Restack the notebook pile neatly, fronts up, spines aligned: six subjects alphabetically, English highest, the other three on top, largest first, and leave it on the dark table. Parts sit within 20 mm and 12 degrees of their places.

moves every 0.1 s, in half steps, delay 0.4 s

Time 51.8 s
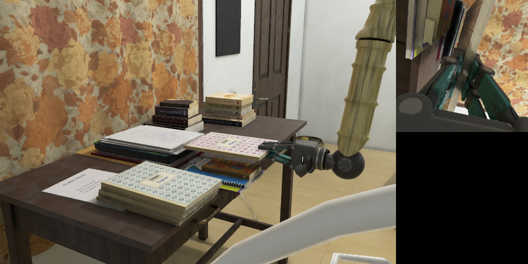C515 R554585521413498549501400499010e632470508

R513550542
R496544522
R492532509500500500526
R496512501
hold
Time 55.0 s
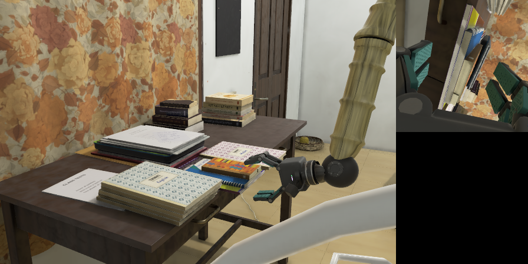C515 R537597488418531547473405515092e629474495

R440492420491498486500
R440492422491500486500
R446496435492500488500
R454502454493498492500
R462514480496498495500
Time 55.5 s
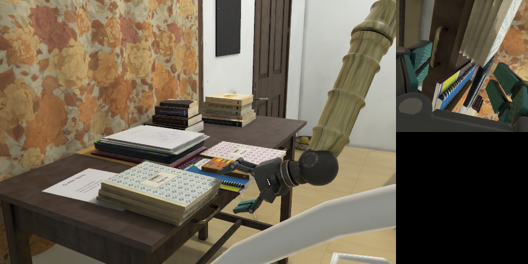C515 R519595466423545544460411522092e627479487

R470520499
R485516505
hold
hold
R501500502
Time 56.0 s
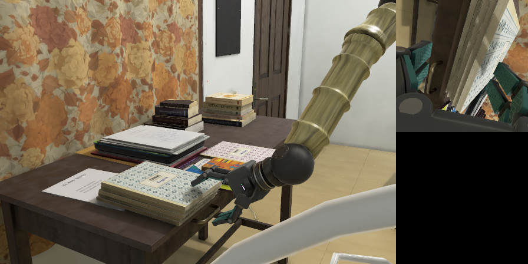C515 R506596453428555542452416527092e623489483

hold
hold
R502502499
R502512499
R500518500
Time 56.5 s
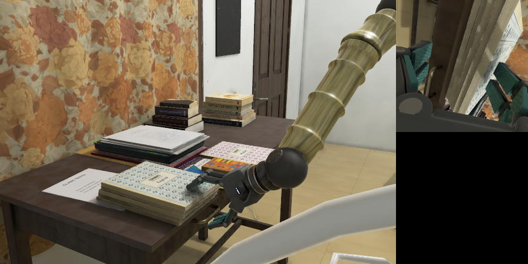C515 R505598454427555541453416527092e623490483

R500514500
R507510496
R520508490
R532506482
R535506479
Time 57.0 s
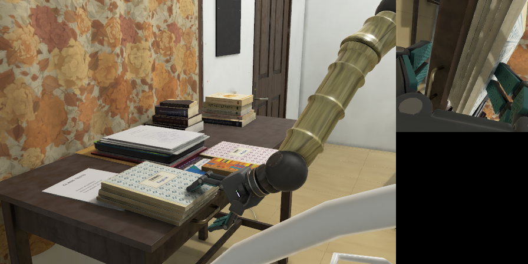C515 R505599454427554542453416527094e623491482

R534506481
R530506482
R521506487
R510506493
hold
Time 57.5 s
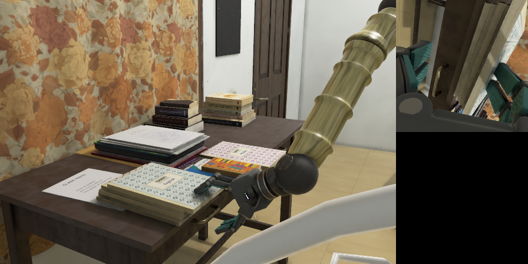C515 R511599450426554542454416527093e624487480

hold
R500492500505500509500
R498482501510500518500
R496470501514500525500
R495466504517500528500
